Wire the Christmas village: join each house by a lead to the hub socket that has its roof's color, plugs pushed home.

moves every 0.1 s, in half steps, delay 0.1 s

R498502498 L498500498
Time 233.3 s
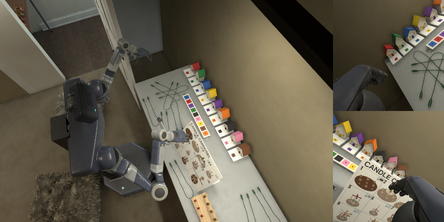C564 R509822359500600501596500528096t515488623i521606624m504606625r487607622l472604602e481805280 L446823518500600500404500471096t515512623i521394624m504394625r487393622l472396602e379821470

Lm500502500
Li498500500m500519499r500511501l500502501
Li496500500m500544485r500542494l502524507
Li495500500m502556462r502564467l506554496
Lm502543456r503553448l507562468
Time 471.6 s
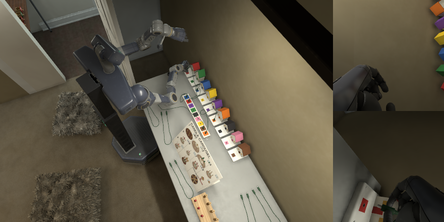C564 R538881544568573507494496600001t517535607i519556609m506546561r490544554l477543549e497836438 L518765515522576561406500535012t518472606i518435607m507456575r490459566l479461559e449786526

Rt501505498m500500502r500499501l501499501
Rt501505497i501495497m500499502r500499502l501499502
R498502500m500499502
hold
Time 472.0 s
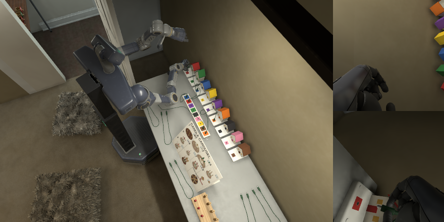C564 R538880544568573507494496600001t517534606i518556609m506545563r490543556l478541551e497836438 L518765515522576561406500535012t518472606i518435607m507456575r490459566l479461559e449786526

hold
R491474493498502506500
R485452483499504516500
R467460462499506536500t500506497i501494497
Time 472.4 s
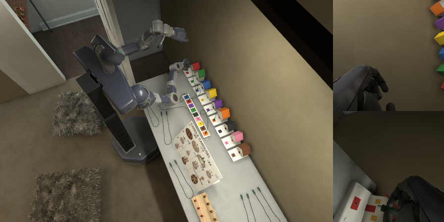C564 R536874543564577506496496600001t517534606i518556609m506545563r490543556l478541551e498835437 L518765516522576561406500535012t518472606i518435607m507456575r490459566l479461559e449786526

R449486442496508554500t500507497e513504465
R441510434497510564500t500508496i501493496e505514460
R441528432497510566500t501509496i502492496e493522456
R441538432497510566500e483530455
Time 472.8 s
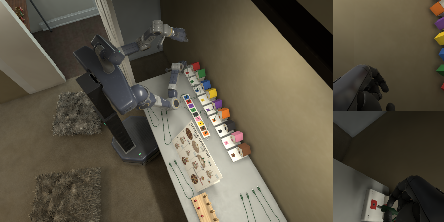C564 R523876530525597502504497600001t517534606i518556609m506545563r490543556l478541551e498839427 L518765515522576561406500535012t518472606i518435607m507456575r490459566l479461559e449786526

R441540432499508566500e477532456
R441546432501508566500r500500499l500500499
R443554432501508564500
R447568440502508558500
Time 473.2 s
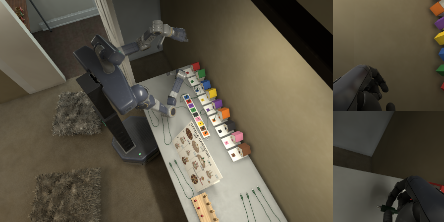C564 R509885515477597503511499599001t517535606i520556609m506545563r490543556l478541551e490848417 L518765515522576561406500535012t518472606i518435607m507456575r490459566l479461559e449786526

R454578449502506550500
R469572468500502532500
R487556487i501491494m500501499
R496532496500500502500
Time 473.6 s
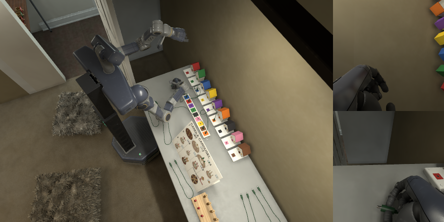C564 R501899508454588506513500599001t517535607i520556609m506545563r490543556l478541550e483852414 L518765515522576561406500535012t518472606i518435607m507456575r490459566l479461559e449786526

hold
hold
hold
hold
R498508500
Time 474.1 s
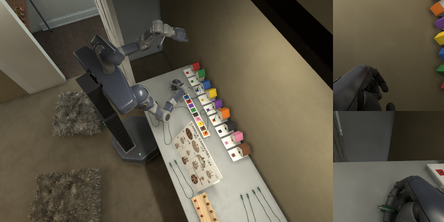C564 R501900508454588506513500599001t517535607i520556609m506546562r490543556l478541550e483852413 L518765515522576561406500535012t518472606i518435607m507456575r490459566l479461559e449786526

R498514500
R498514500
R498510500
hold
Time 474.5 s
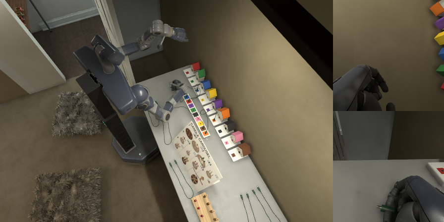C564 R501903508454588506513500599001t517535607i520556609m506546562r490543556l478541550e483852414 L518765515522576561406500535012t518472606i518435607m507456575r490459566l479461559e449786526

hold
hold
Rt502508496i500492495m500499501l500500501
Rt501504498i499496497m500499504r500500503l501499503
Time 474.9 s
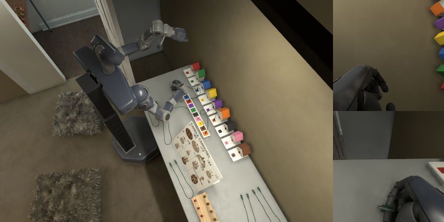C564 R501903508454588506513500599001t517535607i520556609m506545562r490543556l478541551e483852414 L518765515522576561406500535012t518472606i518435607m507456575r490459566l479461559e449786526

Rt501497500i499504498m500499506r500499504l501498507
Rt500494500i498509499m500498508r500499506l501498507
Rt500493501i498510500m500499508r500499505l501499506
Rt500495500m500500506r500499504
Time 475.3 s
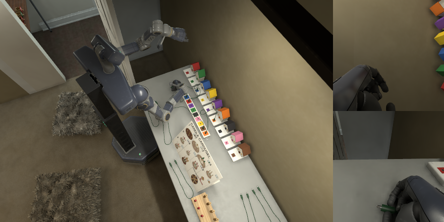C564 R501903508454588506513500599009t517530607i518563608m506543571r490541561l478539558e483852414 L518765515522576561406500535012t518472606i518435607m507456575r490459566l479461559e449786526

Rt500498500i499502500r500499504
Rr500499505
Rt500501500r500500506
Rr500500505
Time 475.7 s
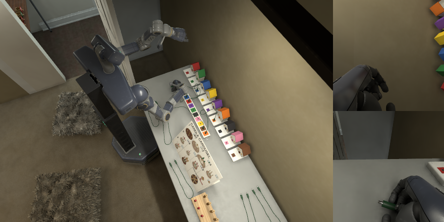C564 R501903508454588506513500599012t517528607i517566608m506544574r490540567l479539559e483852414 L518765515522576561406500535012t518472606i518435607m507456575r490459566l479461559e449786526

R500496500
R504482498
R512462497
R522446496r500500497
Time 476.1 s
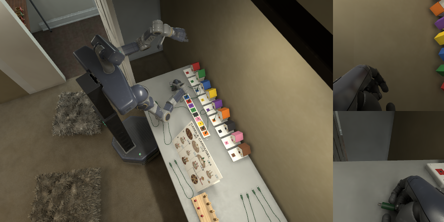C564 R503899508454588506513500599011t517529607i517566608m506544574r490540570l479539559e484851414 L518765515522576561406500535012t518472606i518435607m507456575r490459566l479461559e449786526

R532440496
R534448495r500500498e536480501
R532456496r500500498
R526460496
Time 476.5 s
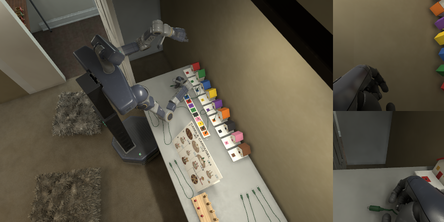C564 R510887507454589506514500599011t517529607i517566608m506544574r490540567l479539559e490848413 L518765515522576561406500535012t518472606i518435607m507456575r490459566l479461559e449786526

R518466499
R508482499
hold
hold
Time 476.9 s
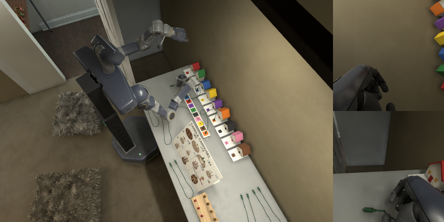C564 R513882507454588506513500599011t517529607i517566608m506544574r490540566l479539559e492847414 L518765515522576561406500535012t518472606i518435607m507456575r490459566l479461559e449786526

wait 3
R496502500
hold
hold
R490490505499498490500
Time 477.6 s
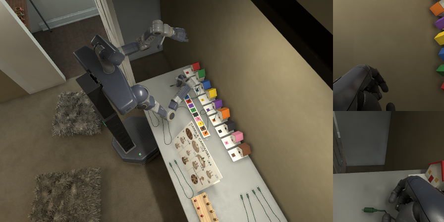C564 R512882507454588506513500599011t517529607i517566608m506544574r490540566l479539559e492847414 L518765515522576561406500535012t518472606i518435607m507456575r490459566l479461559e449786526

R481478510498494478500
R471468514497490466500
R465464517497488460500
R463474517499488460500
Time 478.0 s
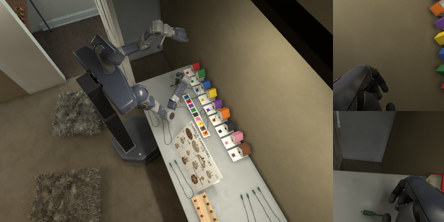C564 R508876509475597502507500600011t517529607i517566608m506544574r490540566l479539559e491847414 L518765515522576561406500535012t518472606i518435607m507456575r490459566l479461559e449786526

R467492515499488464500
R477512510498492476500
R488526505
R496520500
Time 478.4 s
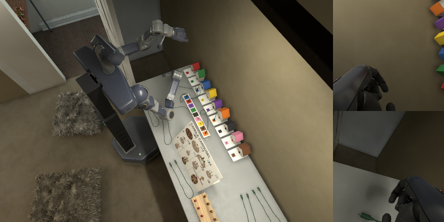C564 R504877512492600499501501600011t517529607i517566608m506544574r490540566l479539559e490848414 L518765515522576561406500535012t518472606i518435607m507456575r490459566l479461559e449786526

hold
R498502498
hold
R498506500502500498500
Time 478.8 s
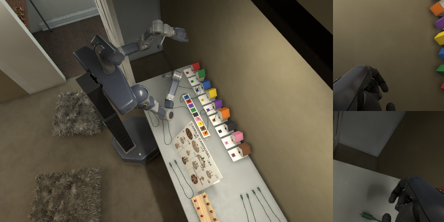C564 R504878512492600499501501600011t517529607i517566608m506544574r490540566l479539559e489848414 L518765515522576561406500535012t518472606i518435607m507456575r490459566l479461559e449786526

R494522498502502494500
R488542497499504488500
R486558497498508480500
R486568499500510472500e461520485
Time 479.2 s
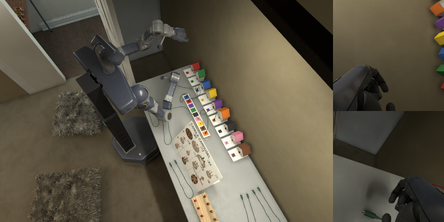C564 R502886511501600499505501600011t517529607i517566608m506544574r490540566l479539559e483852412 L518765515522576561406500535012t518472606i518435607m507456575r490459566l479461559e449786526

R488568499500508476500
R496562498501504484500
R500550498501502492500
R502534498
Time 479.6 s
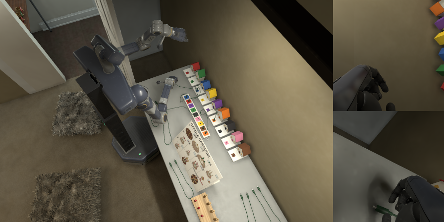C564 R502899511514599499509500600011t517529607i517566608m506544574r490540566l479539559e477855410 L518765515522576561406500535012t518472606i518435607m507456575r490459566l479461559e449786526

R500518498
hold
hold
hold
hold
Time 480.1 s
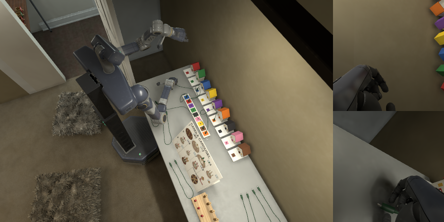C564 R502902511514599499509499600011t517529607i517566608m506544574r490540566l479539559e476855410 L518765515522576561406500535012t518472606i518435607m507456575r490459566l479461559e449786526

hold
R500500500
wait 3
Rt501505500i501495500
hold
Rt500504500i500495500
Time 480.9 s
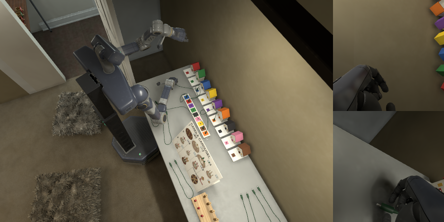C564 R502901511514599499509499600008t518531607i518564608m506544574r490540566l479539559e476855410 L518765515522576561406500535012t518472606i518435607m507456575r490459566l479461559e449786526

Ri501495500
Rt500501500i501495500
Rt500501500i501495500
Ri500499500
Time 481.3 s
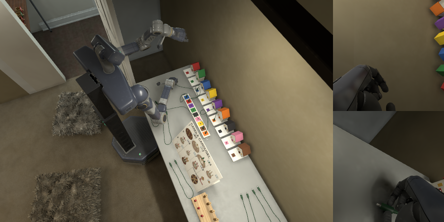C564 R502901511514599499509499600002t518534607i519558608m506544574r490540566l479539559e476855410 L518765515522576561406500535012t518472606i518435607m507456575r490459566l479461559e449786526

Rt500501498i500498498
Rt500504497i500496497m500500497r500500497l500500498
Rt501506496i501494496
Rm500500497r500500497l501500497
